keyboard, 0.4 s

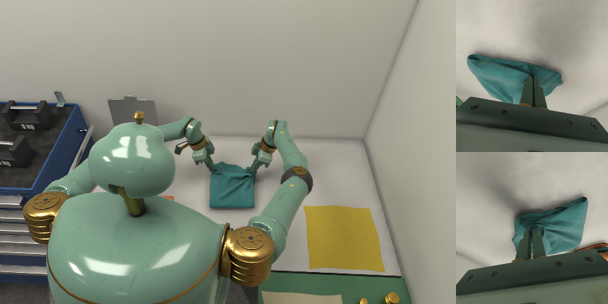R 91 1061 888, -37 93 -6, -7 -9 -99, 6. L -75 1069 902, 35 93 -12, 11 9 99, 1. Base. Camera 1131, -1 74 68, 100 1 0

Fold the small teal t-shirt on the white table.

R> a1 f3 s5 z2 L> f1 w7 x1
